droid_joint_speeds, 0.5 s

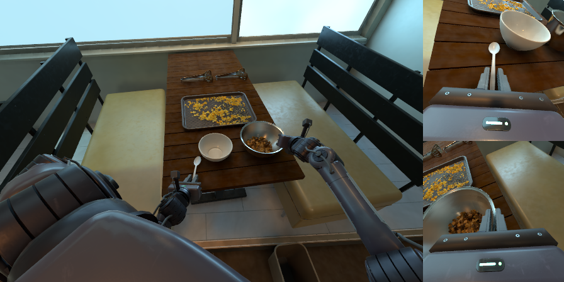R joints 56 -2 -61 42 -19 -20 -120, 740 114 983, 66 47 -58, 49 -86 -13, 10. L joints -7 63 -69 118 74 -42 -128, 375 335 917, 79 34 -51, 48 -87 15, 17. Torso joints 846. Camera 119 50 1555, 54 40 -74, 60 -80 0

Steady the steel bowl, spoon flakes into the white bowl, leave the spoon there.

[0.00, 0.00, 0.00, 0.00, 0.00, 0.00, 0.00, 1.00, 0.00, 0.02, 0.00, 0.00, -0.03, 0.01, 0.03, 1.00, 0.000]
